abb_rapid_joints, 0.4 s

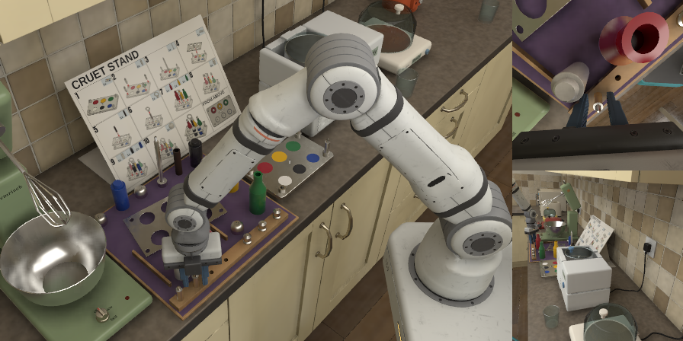R joints 0 37 109 0 34 82, 570 -5 44, 0 0 -100, -99 -14 0, 28. Torso joints 580. Base. Camera 449 650 1011, 0 -71 -70, -100 -1 1
MoveAbsJ [0.5,37.2,108.8,-0.3,34.0,81.5], vmax, fine, tool0;
g_MoveTo 27.8;
Set_torso [580.0];
Set_base [0.0,0.0,0.0];

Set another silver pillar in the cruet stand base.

MoveAbsJ [0.6,37.4,109.0,0.1,33.6,81.0], vmax, fine, tool0;
Set_base [0.1,0.0,0.0];
